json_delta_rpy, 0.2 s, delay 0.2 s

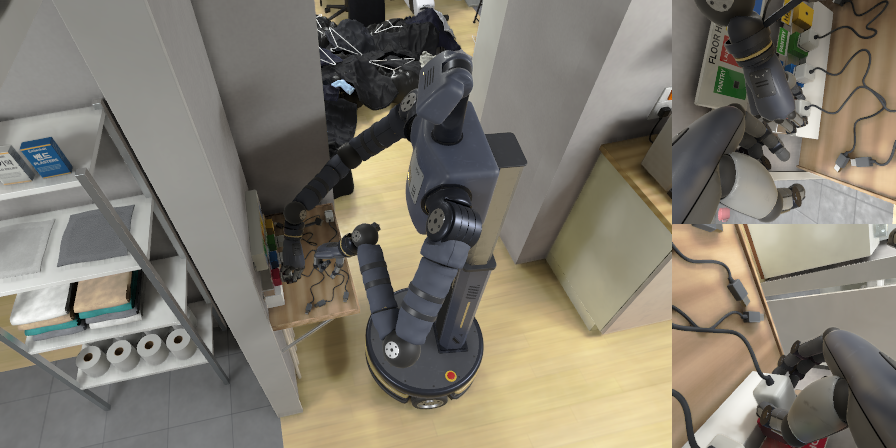R 529 41 100, 52 9 -85, -37 92 -12, 25, tips 24 28 123, 24 70 126, 6 65 125, -10 43 56, -22 42 51. L 389 114 206, 23 29 -93, -79 61 0, 15, tips 15 -26 125, 15 -68 125, 6 -44 74, -10 -40 66, -21 -39 60. Base. Camera 331 887 1385, 1 -63 -78, -100 5 -6

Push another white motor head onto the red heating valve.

{"right": {"position": {"x": -3.0, "y": 0.2, "z": -0.7}, "rotation": {"roll": 0.2, "pitch": 0.4, "yaw": -0.6}, "grip": 0.10}}
